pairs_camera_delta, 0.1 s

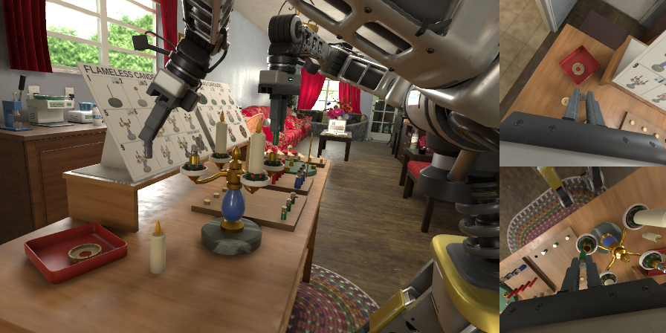R 64 -94 684, -6 97 24, -59 16 -79, 13. L -188 -61 543, -55 81 22, 3 -24 97, 13. Base. Camera 340, 7 -97 -24

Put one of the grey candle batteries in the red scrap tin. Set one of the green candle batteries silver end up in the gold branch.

R: position x=-5 y=+2 z=-9 rotation rx=-0.3 ry=-0.1 rz=+0.3 grip=-13 | L: position x=-32 y=+39 z=-7 rotation rx=+0.1 ry=-0.1 rz=+0.2 grip=-13 | base forward=+0 left=+0 turn_left=+0.0
